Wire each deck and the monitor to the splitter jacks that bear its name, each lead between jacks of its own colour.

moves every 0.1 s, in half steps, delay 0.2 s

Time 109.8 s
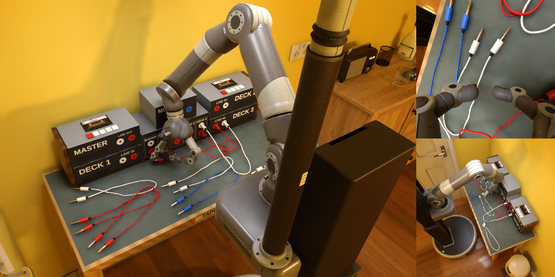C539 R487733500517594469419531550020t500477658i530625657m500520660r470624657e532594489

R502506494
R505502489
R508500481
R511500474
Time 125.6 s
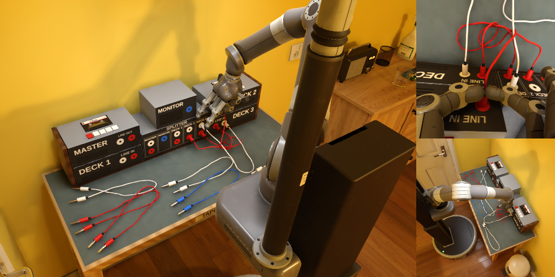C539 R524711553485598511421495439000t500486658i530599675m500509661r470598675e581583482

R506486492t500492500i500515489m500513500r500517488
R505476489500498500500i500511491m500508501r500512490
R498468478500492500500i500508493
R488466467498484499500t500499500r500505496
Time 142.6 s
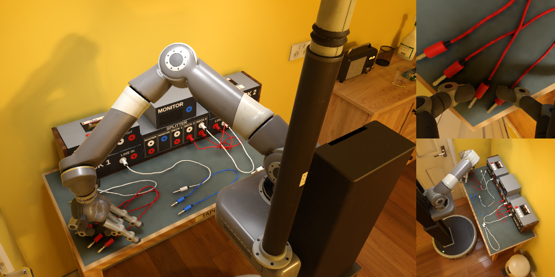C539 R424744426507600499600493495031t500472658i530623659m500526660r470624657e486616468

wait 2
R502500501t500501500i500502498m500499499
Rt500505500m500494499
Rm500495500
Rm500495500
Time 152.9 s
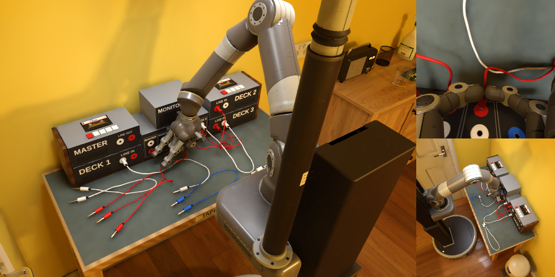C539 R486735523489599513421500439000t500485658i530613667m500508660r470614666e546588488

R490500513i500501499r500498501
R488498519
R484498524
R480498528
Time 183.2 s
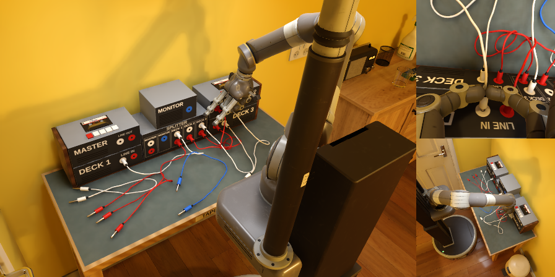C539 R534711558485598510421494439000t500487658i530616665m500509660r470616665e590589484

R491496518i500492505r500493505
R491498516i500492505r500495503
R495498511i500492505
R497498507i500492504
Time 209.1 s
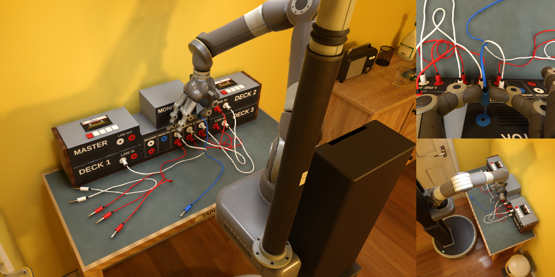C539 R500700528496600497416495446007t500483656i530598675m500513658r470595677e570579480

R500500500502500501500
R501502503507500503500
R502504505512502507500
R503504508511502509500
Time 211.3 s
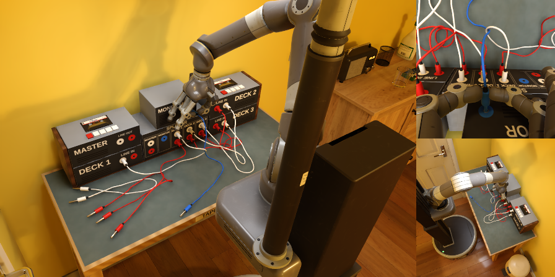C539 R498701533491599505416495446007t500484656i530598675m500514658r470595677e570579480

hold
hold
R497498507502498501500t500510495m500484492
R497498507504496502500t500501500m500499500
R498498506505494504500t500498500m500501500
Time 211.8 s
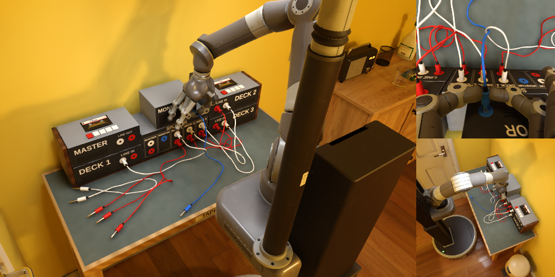C539 R498701533491599505417495445007t500484657i530598675m500514659r470595677e570579480

R498498506505494504500t500497499m500502499
R499500502507492505500t500496499m500502499
R501500498508492506500
R505498493505494504500t500498500i500503498r500504498
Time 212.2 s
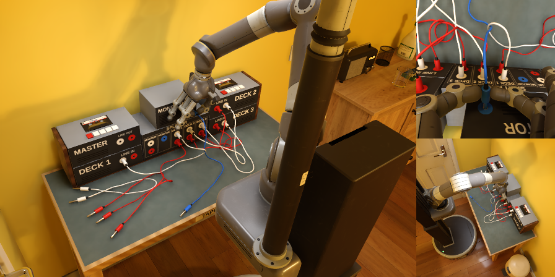C539 R497701534488599508419495442012t500482657i530598675m500516659r470595677e572578479

R507500488t500499501i500514491m500502501r500516491
R508500486t500499501i500520487r500523486
R508500486i500519487r500522486
Ri500514490r500515489
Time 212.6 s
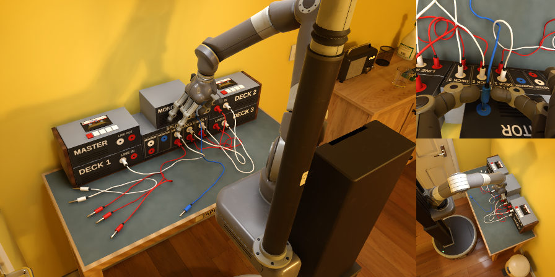C539 R498701532485598511421495438016t500479657i530605671m500518659r470603672e574577477

R503500499i500508493r500508493
Rt500500501i500505496r500504496
Rr500503497
Rt500499500i500504496m500502500r500503497
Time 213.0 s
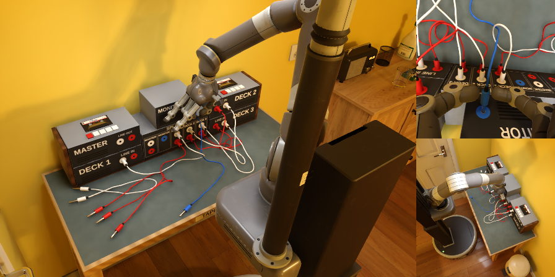C539 R499701531485598511421495438017t500478657i530622660m500519660r470619662e575576476

R497504501497506497500t500499500i500502498
R496508505492510493500i500502498r500503497
R493508508490510494500i500503497r500503497
R494508508492510494500
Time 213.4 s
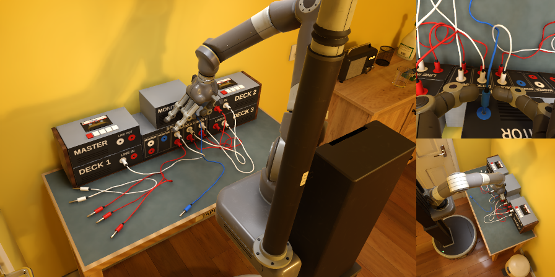C539 R499701531487599509420495441019t500478658i530622659m500520660r470617663e574576476

R497506507495506496500
R496502505r500506495
Rr500506495
hold
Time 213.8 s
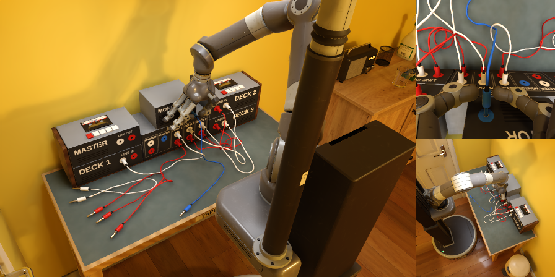C539 R498703533491600504416495446020t500478658i530622659m500521660r470615665e570579480

Rr500505496
Rr500505496
Rt500504500i500502498m500496500r500506494
Rt500505500
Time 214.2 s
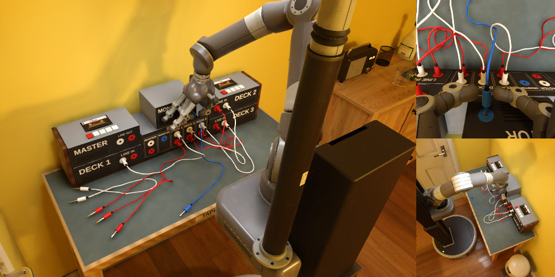C539 R498703533491600505416495446020t500478658i530622659m500521660r470620661e570579480

Rm500496500
Rt500504500i500503497m500495500
Rt500503500
Rt500503500m500501500
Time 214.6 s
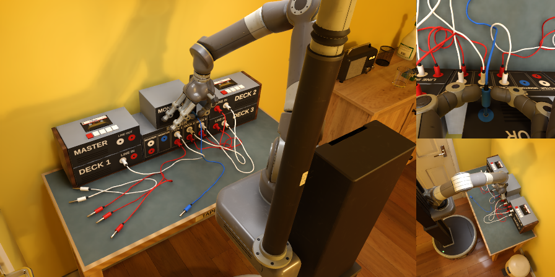C539 R498703533491600505416495446011t500482658i530621660m500517660r470619662e570579480

Rt500501498i500503497m500495497r500505496
Rt500508494i500500499m500484490r500502498
Rt500514490i500497503m500474483r500498502
Rt500515490i500494505m500474483r500493505
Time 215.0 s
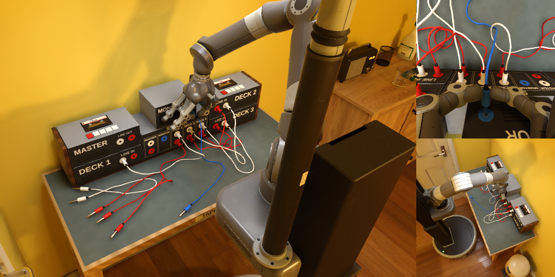C539 R498703533491600505416495446008t500484657i530620661m500515659r470620661e570579480

Rt500516491i500494505m500474484r500493506
R502498501t500516491i500493505r500493505
R502496501498500499500i500494504r500492505
R501494498i500496503m500474483r500492505
R501494498498500499500i500495503r500493504
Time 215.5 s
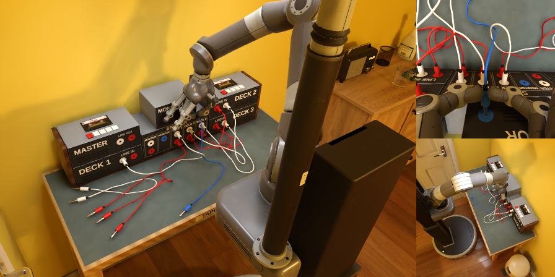C539 R498702533491600504416495445005t500485657i530611668m500513659r470611668e570579480

R503494499498500499500r500493504
R503494499498500499500i500498501r500494503
R501494498498500499500i500497501r500495503
R501494498498500499500
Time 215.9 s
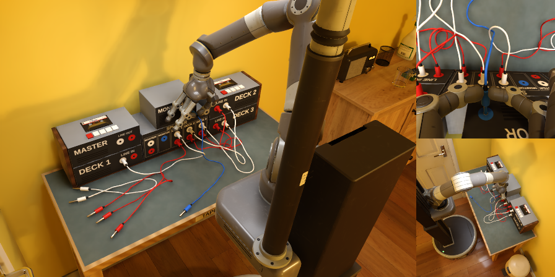C539 R498701532492600503416495445005t500485657i530605672m500513659r470603673e570579480

Ri500496502r500497501
Ri500494503r500499500
hold
Ri500495502r500497501
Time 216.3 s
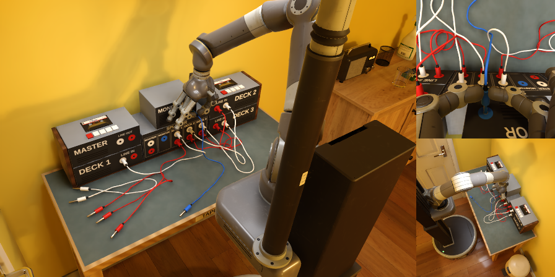C539 R498701532493600501416495445005t500485657i530603673m500513659r470599675e570579480

R502498501500500500500
R502498501495500496500i500497501
R500498500492500494500
R497500503
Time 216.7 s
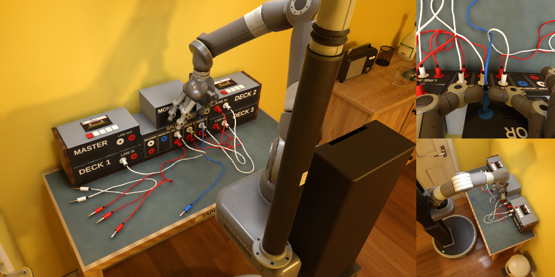C539 R498701532493600501417495445005t500485657i530596675m500513659r470595676e569580481

R498500506
R497498507
R494498508
R494498508500498500500
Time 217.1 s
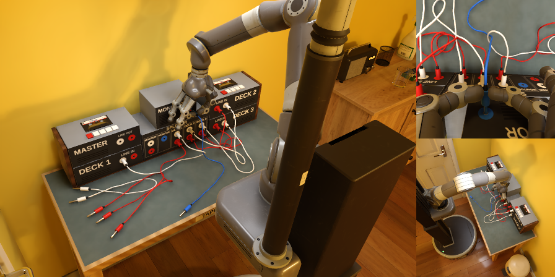C539 R498701533495600497416495445005t500485657i530595676m500513659r470595676e568581483

R494498510500494500500
hold
R499500502500502500500
R500500500500504500500
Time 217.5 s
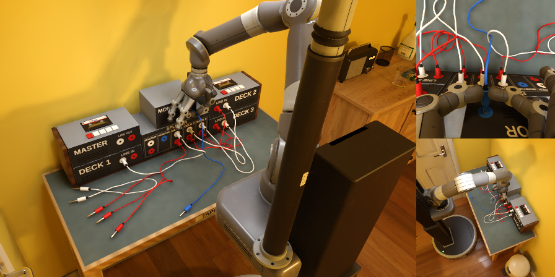C539 R497701533496600496418495443005t500485657i530595676m500513659r470595676e567582484

hold
hold
hold
hold
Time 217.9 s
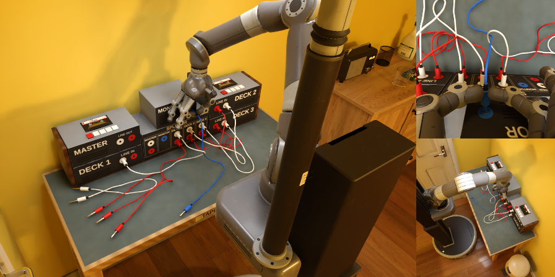C539 R497701533496600496417495445005t500485657i530595676m500513659r470595676e567582483

R500498504502504501500t500517489m500472480
R500498504504504502500m500471479
R497496507t500519488m500469478
R496494509
R495496511500496500500
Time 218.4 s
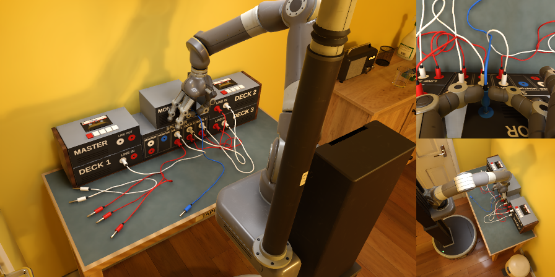C539 R497701533495600498416495446005t500485657i530595676m500513659r470595676e567581483

R495498513502492501500
hold
hold
R495496511503500503500t500514492m500475484
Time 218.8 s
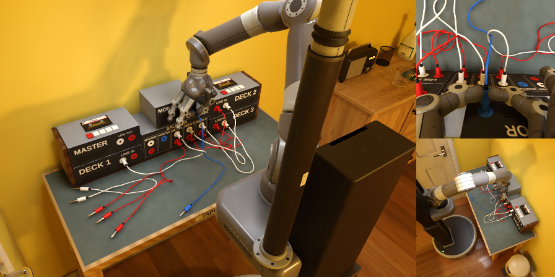C539 R497701533496600498418495443005t500486657i530595676m500513659r470595676e568582483

R495496511507498505500t500505497m500490495
R498496510510498506500t500499500m500500501
R499498508511496509500t500498500m500501500
R501502503515496511500t500497499m500502499
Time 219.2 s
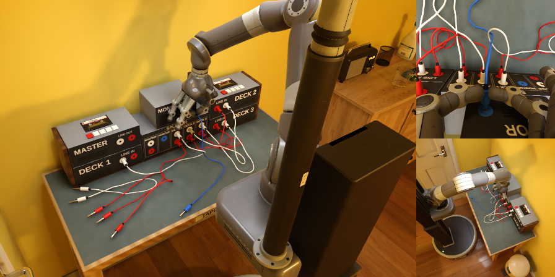C539 R497700534493600501418495442006t500485657i530595676m500514660r470595676e569580481

R503502497516496513500t500495500m500504499
R505498489510498508500t500495500i500514493m500505499r500514492
R509500484t500496501i500520489m500504500r500517491
R511500485i500522486m500502500r500517490
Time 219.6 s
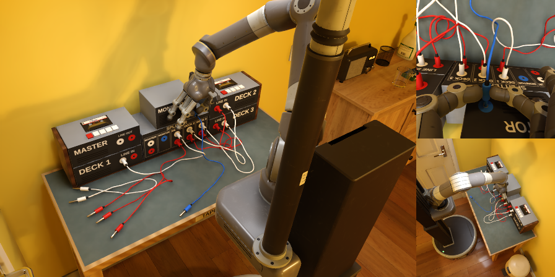C539 R497700534485598511420495440012t500482657i530595676m500517660r470595676e573576477

R511500483i500515489r500515490
Ri500511491r500514490
Ri500507494
R498500499r500506495
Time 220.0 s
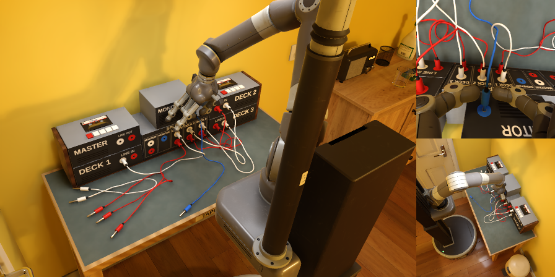C539 R499700531485598512420495440018t500479657i530617663m500520660r470613666e574575475

hold
Ri500501499r500502498
hold
Rt500505500m500496500
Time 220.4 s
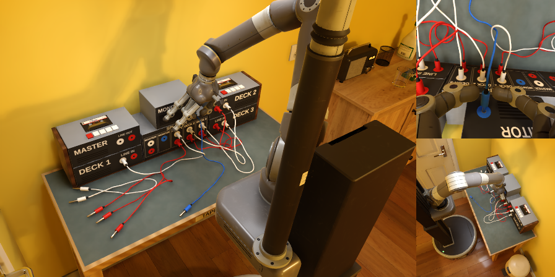C539 R499700531485598511420495440018t500479658i530624657m500520660r470623658e574575474

R499500502
Rm500496500
Rt500504500m500495500
hold
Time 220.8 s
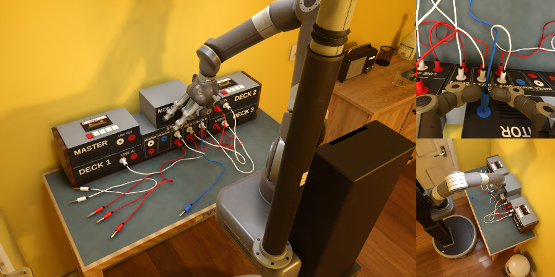C539 R499700531485598511420495440011t500483658i530624657m500516660r470625657e574575475

Rt500503500m500495500
Rt500504500m500495500
Rt500504500m500495500
Rt500504500m500495500
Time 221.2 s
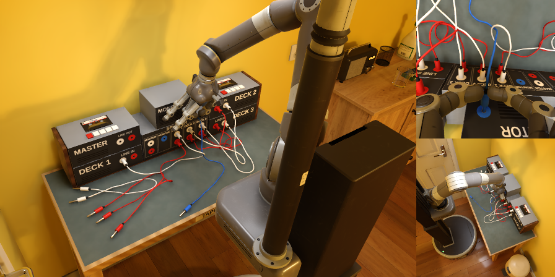C539 R499700531485598511420495440002t500486658i530624657m500511660r470625657e574575475

Rt500504500m500501500
Rt500500499i500500501m500498498r500499501
Rt500501498i500496504m500495497r500495504
R499500502i500494505r500493506
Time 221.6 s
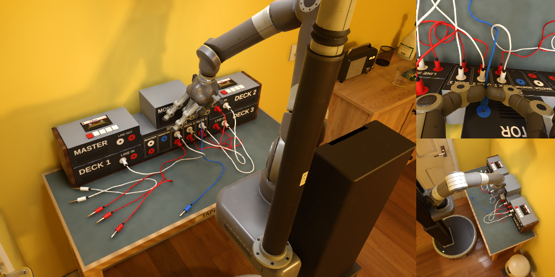C539 R499700531485598511420495440000t500489658i530624657m500510660r470625657e574575475

R499500502t500502499i500493506m500495498r500493506
R499500502t500502499i500492506m500495498r500492506
Rt500503499i500492506r500492506
R496500505t500502499i500492506m500496498r500492506
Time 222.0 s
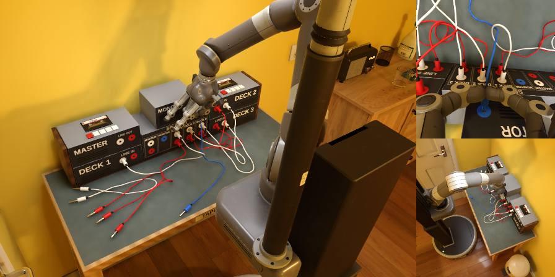C539 R499700531485598511420495440000t500488657i530617663m500508659r470617663e574575475

R493502512t500503499i500492505m500495498r500492505
R487500521t500503498i500492505m500494497r500492505
R482498529t500504498i500492505r500492505
R476496538i500492505m500493496r500492505
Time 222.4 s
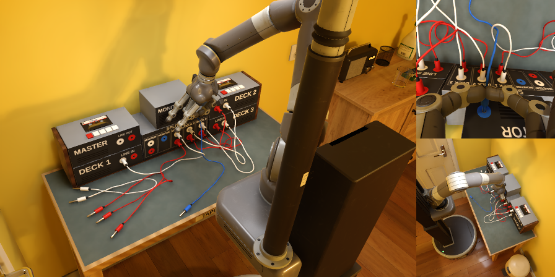C539 R499700531485598511420495440000t500489657i530607670m500507659r470607670e573576476

R480500533i500493504m500493497r500493504
R484502528r500496502
R488500519
R489500517i500498501r500498500
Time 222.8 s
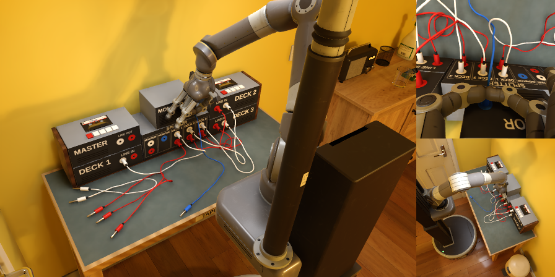C539 R496700535485598511420495440000t500489656i530599675m500508658r470599675e572577478

R492500514
R494502508i500498501r500497501
R498502506r500497501
R498502504
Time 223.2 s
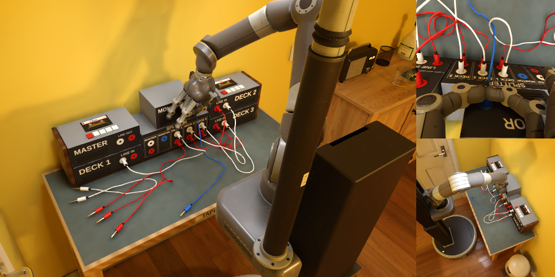C539 R496700535485598511420495440000t500489656i530598675m500507658r470597675e572577478

hold
R498502504i500499500
hold
Ri500499500
Rt500502499i500502499m500495498r500503499
R500502500t500497501i500514492m500502500r500513493
Rt500490502i500524485m500510501r500525485
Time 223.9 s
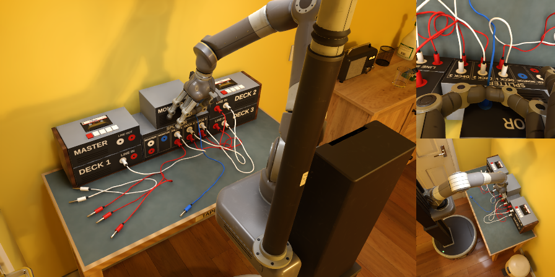C539 R496700535485598511420495440000t500489656i530596676m500507658r470595676e572577478

R503502499t500489502m500513502
R504496495t500491501i500516489m500512502r500515490
R506482492i500509493m500510502r500510492
R502470484500494500500m500503501
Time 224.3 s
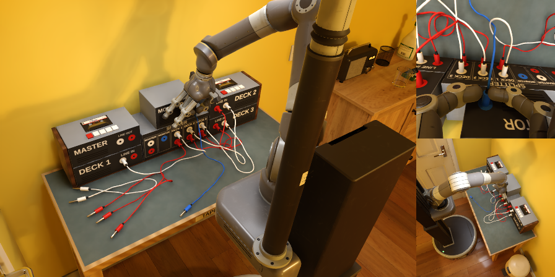C539 R497700535485598511420495440015t500480658i530619662m500518660r470618662e572576477

R497466471500488500500e515484478
R483472456498480499500m500499500
R468486441496468498500
R455500430497458497500
